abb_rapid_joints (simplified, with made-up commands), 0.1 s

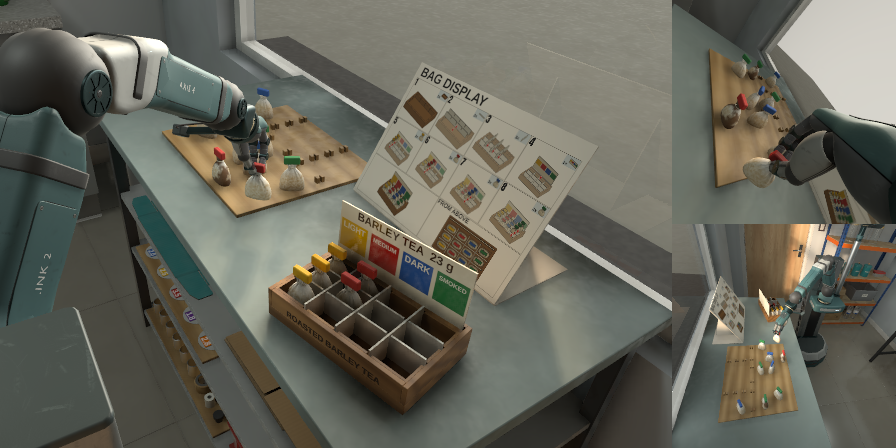R joints 48 32 88 12 -4, 533 -499 112, 10 -16 -98, 70 -69 18, 8, tips 15 35 124, 21 58 125, 4 58 125. Torso joints 473. Base. Camera -340 -110 642, 68 -46 -57, -53 -85 5
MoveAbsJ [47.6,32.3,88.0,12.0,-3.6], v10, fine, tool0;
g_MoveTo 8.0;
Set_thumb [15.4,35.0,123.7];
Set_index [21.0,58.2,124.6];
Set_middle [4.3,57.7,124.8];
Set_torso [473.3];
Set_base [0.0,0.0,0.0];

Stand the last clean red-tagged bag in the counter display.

MoveAbsJ [51.2,27.2,93.6,11.9,-3.9], v300, fine, tool0;
g_MoveTo 0.0;
Set_thumb [15.5,38.5,122.6];
Set_index [20.8,56.3,124.0];
Set_middle [4.3,56.0,124.1];
